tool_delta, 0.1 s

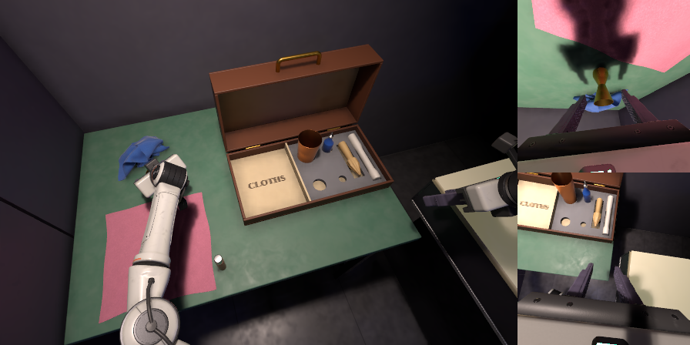R 430 563 277, -10 93 36, 96 0 27, 50. L -337 695 431, -52 71 48, -68 0 -73, 84. Base. Camera 1584, 0 85 53, 100 1 0

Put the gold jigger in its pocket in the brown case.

R500500500 L500500500500500500460
